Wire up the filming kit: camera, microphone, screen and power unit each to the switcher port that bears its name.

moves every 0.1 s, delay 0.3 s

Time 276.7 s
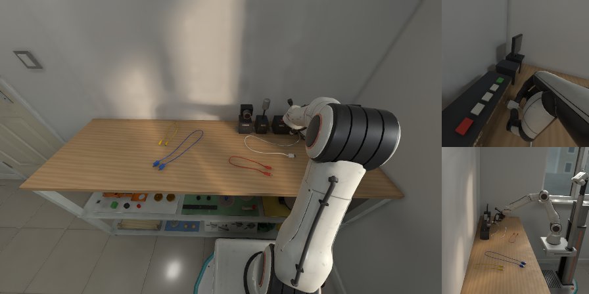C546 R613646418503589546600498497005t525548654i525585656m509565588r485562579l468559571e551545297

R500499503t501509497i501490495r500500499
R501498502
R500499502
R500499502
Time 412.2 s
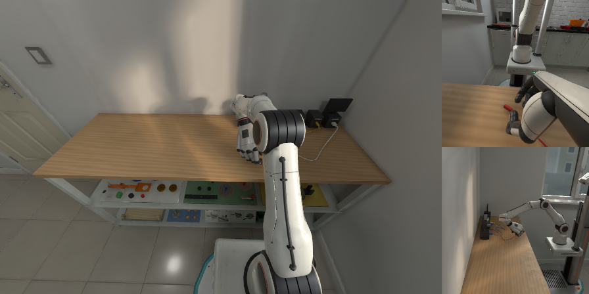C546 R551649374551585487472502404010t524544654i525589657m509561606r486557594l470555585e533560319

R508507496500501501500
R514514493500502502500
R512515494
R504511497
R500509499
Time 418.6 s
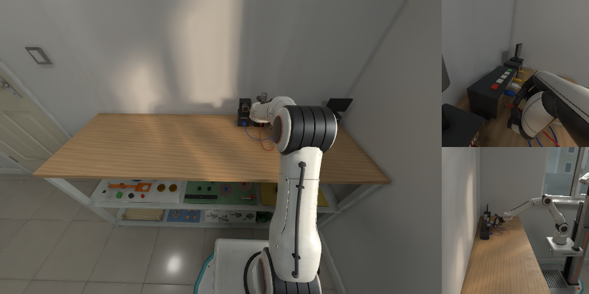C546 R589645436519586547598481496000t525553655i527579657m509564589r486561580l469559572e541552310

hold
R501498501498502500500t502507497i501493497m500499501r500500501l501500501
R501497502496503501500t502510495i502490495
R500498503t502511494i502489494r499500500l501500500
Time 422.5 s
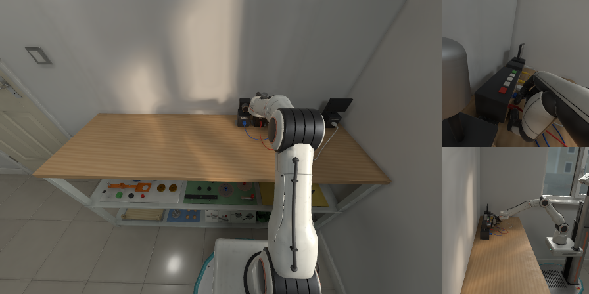C546 R590645442519588543598482493004t523548655i525585657m509563592r485560582l469558574e541557316

Rm500500503r500500503l501500502
Rm500500503r500500503l501500502
Rr500500503l501500502
Rr500499502l501500502
Rl501500502
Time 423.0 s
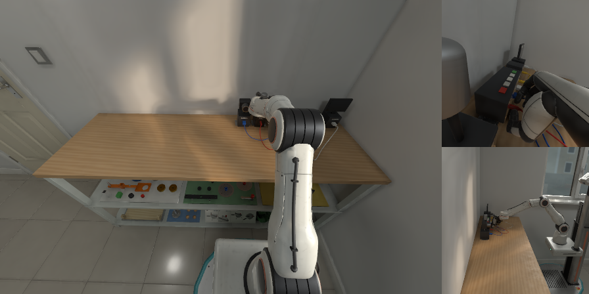C546 R590645442519588543598482493006t524546655i525587656m509561602r486558590l469556581e541557316

Rr500499501
R501497498t500495500i499506500
R501494498t500491500i499509500
R500490495
R500488491
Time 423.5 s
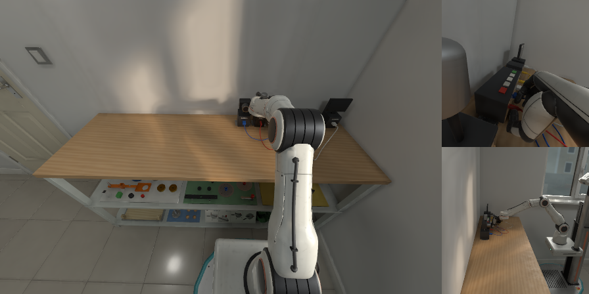C546 R590645442519588543598482493007t524546655i525587656m509561605r486557594l470556584e541557316

R500487482
R500486471500500502500
R500483459501499504500
R500481449501498507500
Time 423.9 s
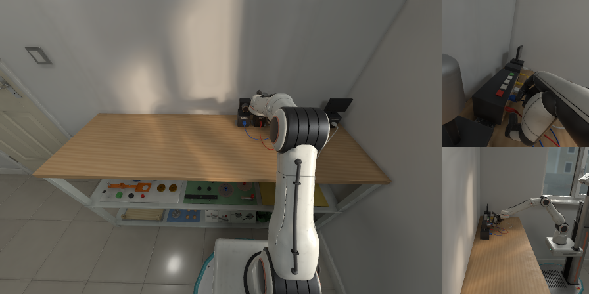C546 R590641439519588543598481494020t524537655i524596656m509562605r486557594l470556584e541555314

R501480443501499509500
R501481446501499508500
R500484452501499507500
R500487462500499507500
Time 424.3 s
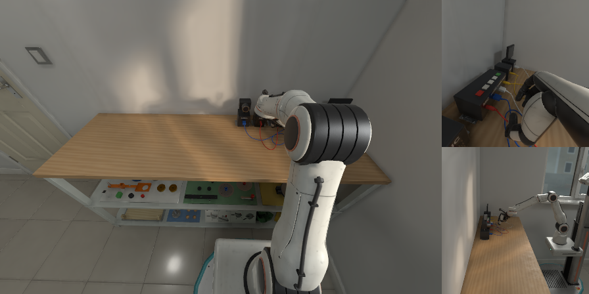C546 R589634421512588546599489495020t524537655i524596656m509562605r486557594l470556584e541544297

R501491475499499505500
R501495488
hold
hold
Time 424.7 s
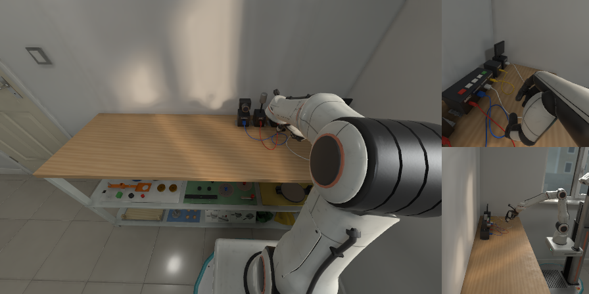C546 R589627402503588548600499497020t524537655i524596656m509562605r486557594l470556584e541536275

hold
hold
hold
hold
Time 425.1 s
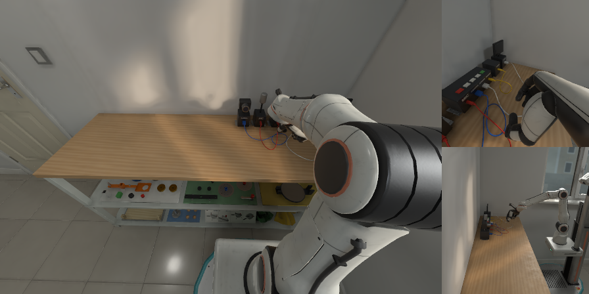C546 R589627401502588547600500497020t524537655i524596656m509562605r486557594l470556584e540535272

hold
hold
hold
hold
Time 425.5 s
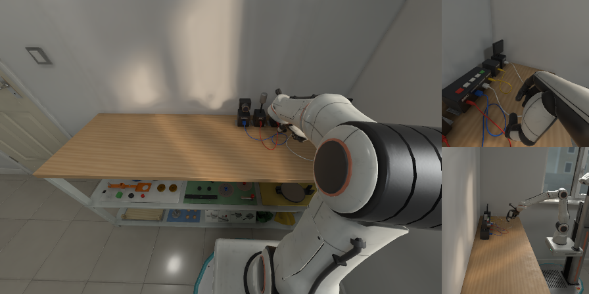C546 R589627401502588547600500497020t524537655i524596656m509562605r486557594l470556584e540535272

hold
hold
hold
hold
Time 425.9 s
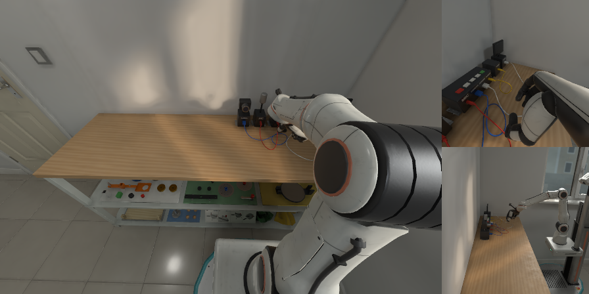C546 R589627401502588547600500497020t524537655i524596656m509562605r486557594l470556584e540535272

done
